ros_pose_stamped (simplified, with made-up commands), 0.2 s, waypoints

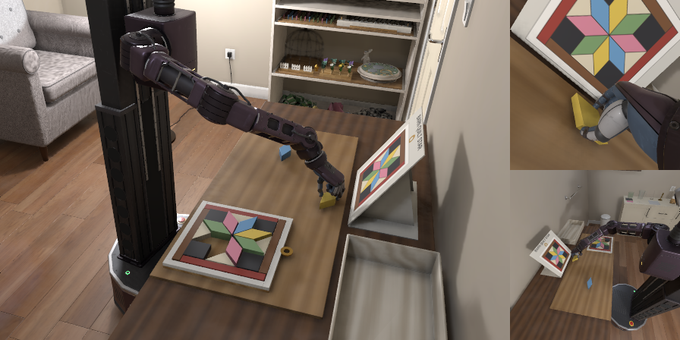R 649 -53 38, -1 0 -100, 99 15 -1, 22, tips 13 14 104, 12 62 105, 6 37 58, -8 34 53, -18 33 47. Base. Camera 923 -1150 824, -36 76 -54, 89 45 3
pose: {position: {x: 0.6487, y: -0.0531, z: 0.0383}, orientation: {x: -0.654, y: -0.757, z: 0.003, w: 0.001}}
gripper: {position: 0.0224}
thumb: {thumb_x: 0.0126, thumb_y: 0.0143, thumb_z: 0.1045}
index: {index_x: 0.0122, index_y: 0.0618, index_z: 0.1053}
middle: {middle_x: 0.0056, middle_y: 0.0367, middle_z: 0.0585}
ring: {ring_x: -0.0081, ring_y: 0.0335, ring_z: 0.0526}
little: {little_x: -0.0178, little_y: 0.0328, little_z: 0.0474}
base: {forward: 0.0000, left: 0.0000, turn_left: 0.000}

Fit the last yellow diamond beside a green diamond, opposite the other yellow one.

pose: {position: {x: 0.6488, y: -0.0533, z: 0.0517}, orientation: {x: -0.653, y: -0.757, z: 0.003, w: 0.001}}
gripper: {position: 0.0078}
thumb: {thumb_x: 0.0128, thumb_y: 0.0199, thumb_z: 0.1039}
index: {index_x: 0.0127, index_y: 0.0564, index_z: 0.1046}
middle: {middle_x: 0.0055, middle_y: 0.0367, middle_z: 0.0578}
ring: {ring_x: -0.0086, ring_y: 0.0345, ring_z: 0.0515}
little: {little_x: -0.0177, little_y: 0.0338, little_z: 0.0467}
